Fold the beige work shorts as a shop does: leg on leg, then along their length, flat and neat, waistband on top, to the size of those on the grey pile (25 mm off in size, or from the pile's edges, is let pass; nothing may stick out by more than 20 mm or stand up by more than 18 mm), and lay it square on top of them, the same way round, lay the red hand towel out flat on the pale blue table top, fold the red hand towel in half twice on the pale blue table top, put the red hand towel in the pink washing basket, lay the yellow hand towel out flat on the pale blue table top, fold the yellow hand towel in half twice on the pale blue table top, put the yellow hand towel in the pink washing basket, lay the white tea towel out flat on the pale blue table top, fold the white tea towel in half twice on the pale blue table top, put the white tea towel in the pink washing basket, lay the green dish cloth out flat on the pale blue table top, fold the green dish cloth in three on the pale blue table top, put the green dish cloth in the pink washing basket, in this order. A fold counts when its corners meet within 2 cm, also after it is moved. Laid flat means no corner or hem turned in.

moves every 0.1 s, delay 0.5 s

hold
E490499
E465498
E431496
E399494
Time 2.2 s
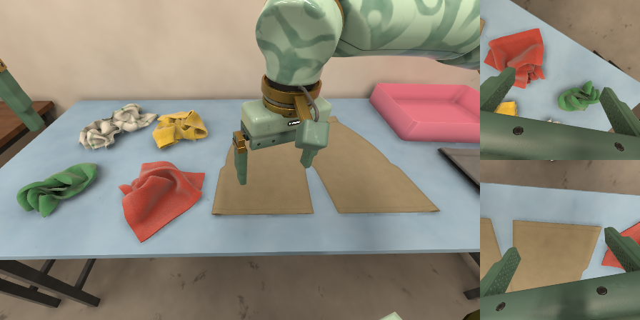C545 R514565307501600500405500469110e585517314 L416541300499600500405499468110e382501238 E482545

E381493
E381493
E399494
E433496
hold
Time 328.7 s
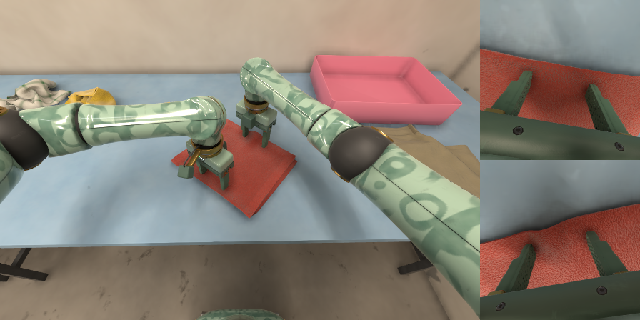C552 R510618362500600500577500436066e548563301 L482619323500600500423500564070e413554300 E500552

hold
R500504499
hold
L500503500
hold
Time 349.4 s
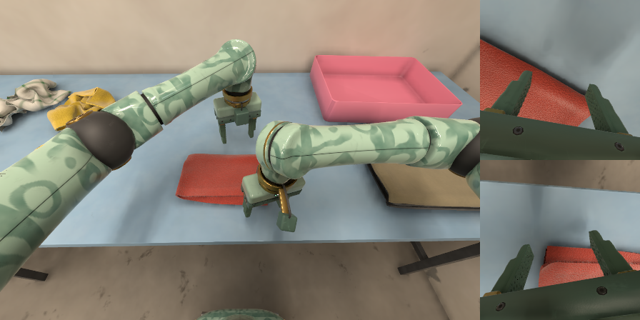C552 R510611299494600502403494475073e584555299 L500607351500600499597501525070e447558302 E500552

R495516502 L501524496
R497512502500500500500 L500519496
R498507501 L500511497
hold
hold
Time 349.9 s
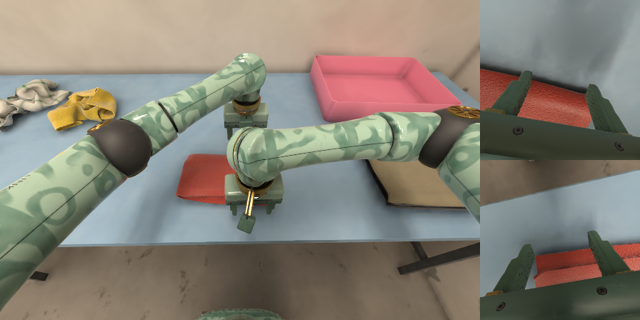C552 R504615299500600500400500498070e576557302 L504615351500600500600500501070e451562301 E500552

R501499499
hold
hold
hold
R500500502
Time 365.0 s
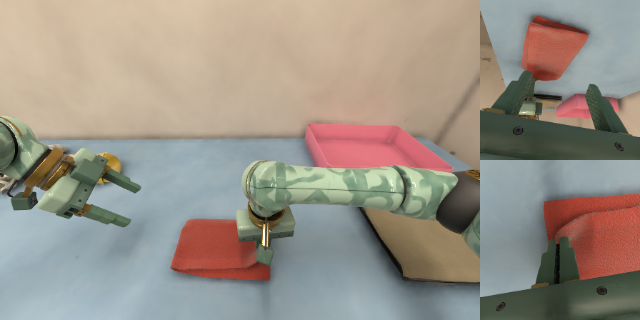C536 R510608314500600505401500486002e581552299 L445581319561577517489487599070e367557254 E500536

R500466511508486496500 L504494501499495495500
R500466511508485496500 L503493501498495495500
R500466511507485496500e497485499 L503493501498495494500
R500467512507486496500e497487499 L504493501499495494500
R500467512507486496500e497487499 L504494501499496495500
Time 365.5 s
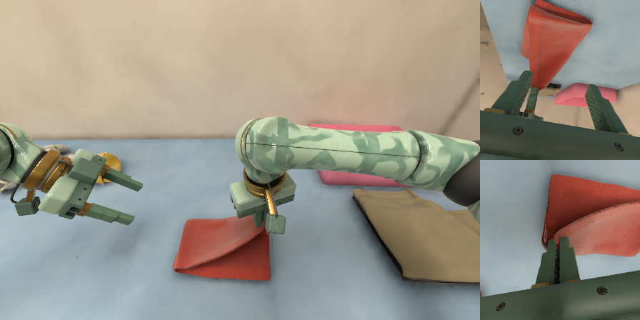C536 R509589319501599514408507462002e579540300 L447579319568570519484489598070e366557252 E500536

R500467512507485495500e497488499 L504494502498496495500
R500466512507485496500 L504493503498495495500
R500466511508486496500 L504493502499495495500
R501464510508486495500 L505494501500496495500
R501464510507486494500 L505494501500496495500
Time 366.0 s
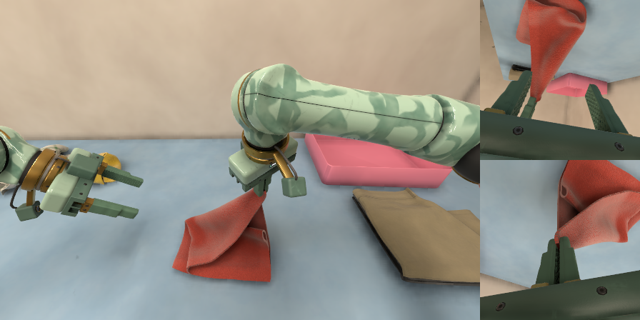C536 R509571325502596528422519441002e578531300 L449576320573564524474494596070e365557250 E500536

R502464510507487494500 L505494502500497495500
R503462510508487493500e496487497 L506495502501498495500
R505462510508488492500e497488497 L507495502502498495500
R506462509507488492500e497487496 L507494502502498495500
R508462509507488492500 L507495502502498496500
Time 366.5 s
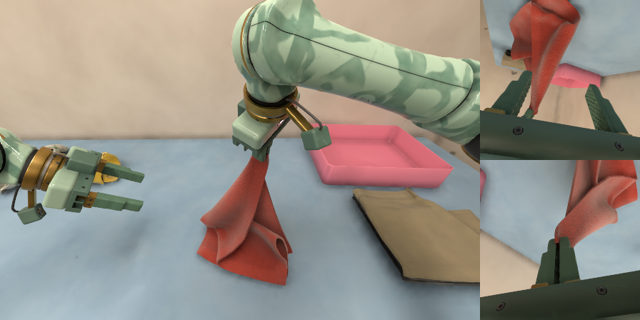C536 R509553331501591541442534426002e576524298 L451572321577558528466499594070e365557249 E500536

R509459510507488492500e501483493 L508494502502498496500
R510460509508488492500e503485493 L508495501502498495500
R510462509507488492500e502485493 L508495502502498495500
R508468506506490494500e503486493 L507496502502499497500
R506477504505493496500e502492496 L505497501501499498500
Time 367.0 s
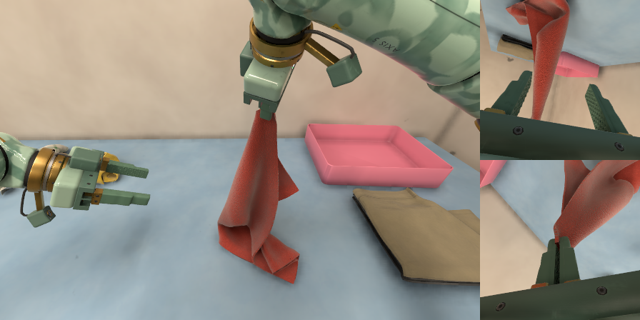C536 R511533336501585553466550420002e575516296 L454569322580550533462500592070e365557249 E500536

R504487502
R501496501501499499500
R500499500 L500500500
hold
hold
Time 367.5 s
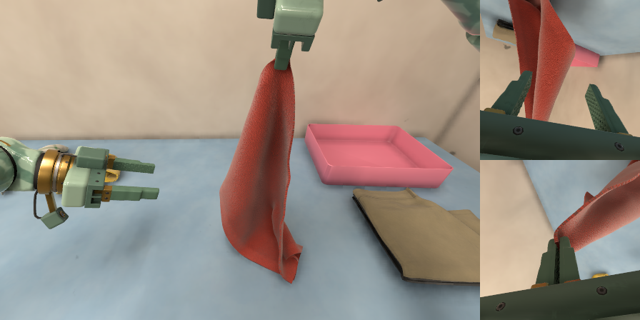C536 R516514341499578563489563423002e576510293 L458568323582543537459500591070e366559250 E500536

hold
hold
hold
hold
hold
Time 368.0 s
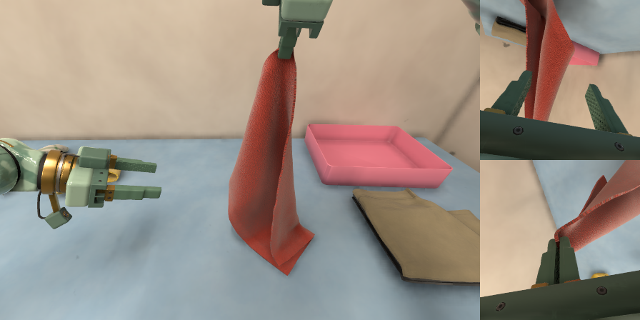C536 R516513342499577564491564424002e576510293 L459568324583543537459500591070e366559250 E500536

hold
hold
R499499500500497497500
R499498500500493494500
R498498500500489491500
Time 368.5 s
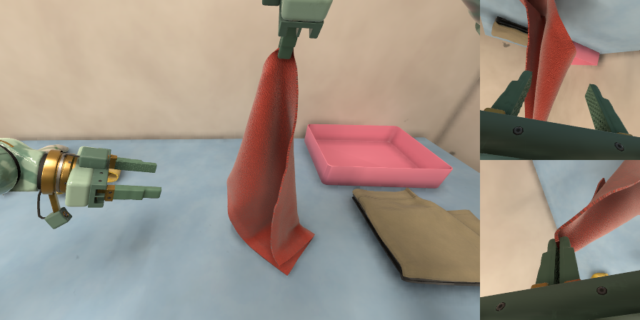C536 R516513342499577564491564424002e576510293 L459568324583543537459500591070e366559250 E500536

R498498501500487489500e498497499
R498498501500486488500
R498497501500485487500
R498497501500485487500e497499500
R498497501500485488500
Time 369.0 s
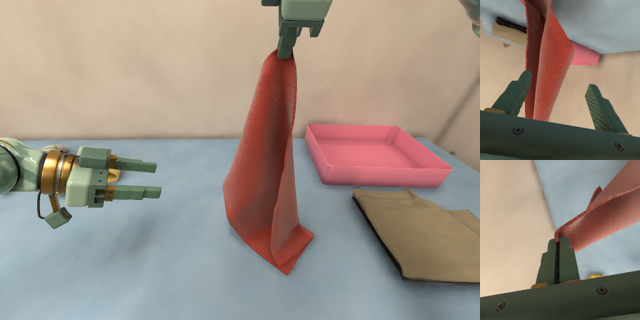C536 R516512342499577564500564423002e575510293 L459568324583543537459500591070e366559250 E500536

R498497501500485488500
R498498501500485487500e497499500
R498497501500485487500
R498497501500485488500
R498498501500485488500
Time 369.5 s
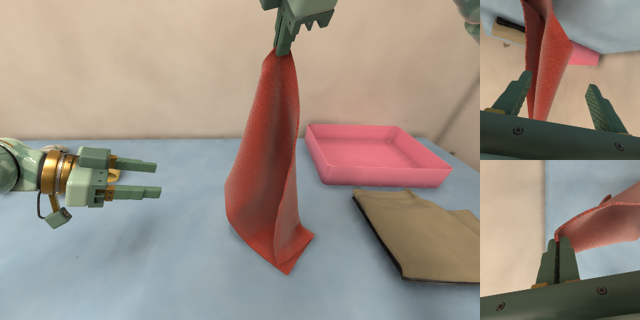C536 R515512343500577564531561427002e574509293 L459568324582543537459500591070e366559250 E500536

R498497501500485487500e498498499
R498497501500485487500
R498496501500486488500e497498499
R498497502500486488500e496499500
R498497502500485487500e496496499
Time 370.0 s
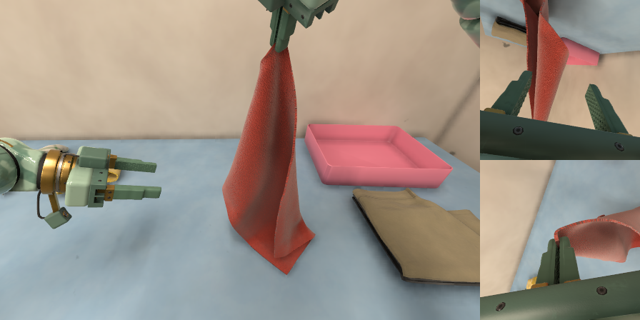C536 R514510344499577564565549442002e571510294 L459567324582543537459500591070e366559250 E500536

R497497501500485487500
R498497501500485488500
R498497502500485488500e496501501
R498497502500485488500e498498499
R498497501500485487500
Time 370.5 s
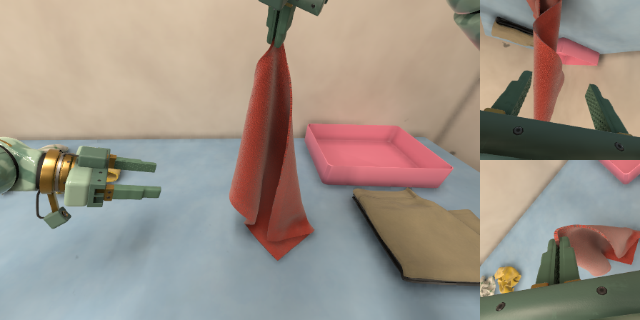C536 R513509345500577564586533461002e570508294 L459567323582543537459500591070e366559250 E500536

R499498500500485487500
R499499500500485487500e502498498
R500499500500485488500
R501498499500485488500
R500500499500485488500
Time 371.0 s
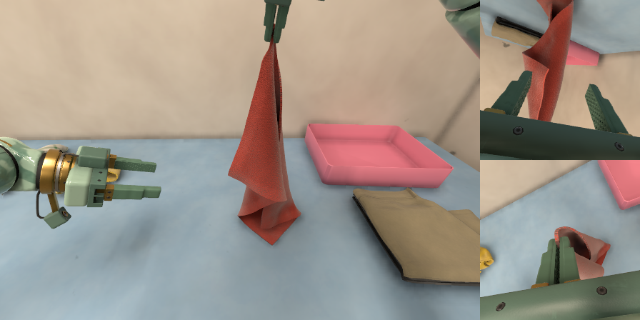C536 R511507346499577564598512487002e568508293 L459567323583543537459500591070e366559250 E500536

R500500500500486487500e500498499
R500499499500486487500
R500498498500485488500
R500500499500485488500
R500500500500485487500e501499499
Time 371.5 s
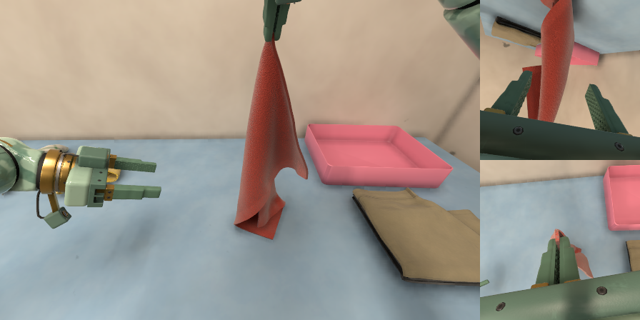C536 R511507346499577564598486517002e567509294 L459567324582543537459500591070e366559250 E500536

R500499499500486488500
R500498499500488490500
R500499499499491493500
hold
R501499499500499499500
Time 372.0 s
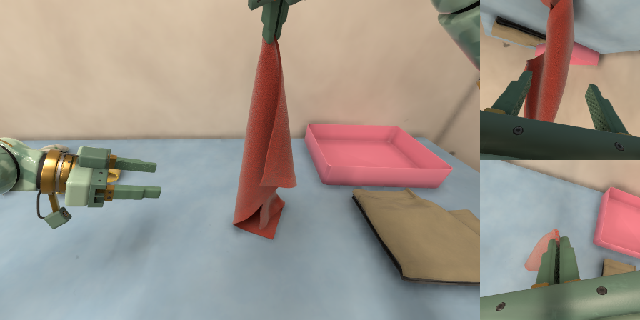C536 R511508346499576564584465542002e567509294 L459567324583543537459500591070e366559250 E500536

hold
hold
hold
hold
hold
